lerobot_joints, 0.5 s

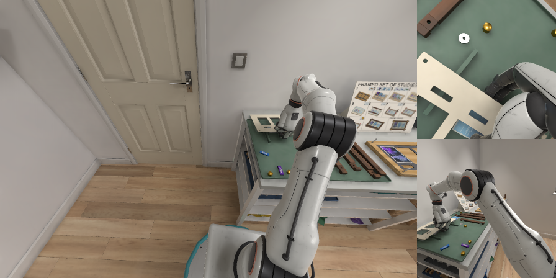R joints 15 39 63 -28 93 128, 751 -189 46, 60 9 -80, -79 -12 -60, 60, tips 21 26 177, 34 107 178, 9 107 178, -14 57 93, -31 56 85. Torso joints 340. Base. Camera 22 167 609, 70 10 -71, 15 -99 0
{"j1.pos": 15.3, "j2.pos": 38.8, "j3.pos": 62.8, "j4.pos": -28.0, "j5.pos": 93.3, "j6.pos": 128.3, "grip.pos": 44, "thumb_x.pos": 21.5, "thumb_y.pos": 25.7, "thumb_z.pos": 176.5, "index_x.pos": 33.5, "index_y.pos": 107.1, "index_z.pos": 177.8, "middle_x.pos": 9.4, "middle_y.pos": 107.1, "middle_z.pos": 178.0, "ring_x.pos": -14.0, "ring_y.pos": 56.9, "ring_z.pos": 93.4, "little_x.pos": -30.6, "little_y.pos": 55.6, "little_z.pos": 84.6, "t1.pos": 339.9, "forward.pos": 0.0, "left.pos": 0.0, "turn_left.pos": 0.0}

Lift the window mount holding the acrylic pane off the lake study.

{"j1.pos": 16.3, "j2.pos": 33.8, "j3.pos": 70.7, "j4.pos": -22.3, "j5.pos": 84.1, "j6.pos": 130.8, "grip.pos": 35, "thumb_x.pos": 21.6, "thumb_y.pos": 33.7, "thumb_z.pos": 176.6, "index_x.pos": 33.5, "index_y.pos": 108.1, "index_z.pos": 177.8, "middle_x.pos": 8.7, "middle_y.pos": 98.4, "middle_z.pos": 178.1, "ring_x.pos": -14.1, "ring_y.pos": 57.1, "ring_z.pos": 92.8, "little_x.pos": -30.3, "little_y.pos": 55.7, "little_z.pos": 84.5, "t1.pos": 339.9, "forward.pos": 0.1, "left.pos": 0.1, "turn_left.pos": 0.0}
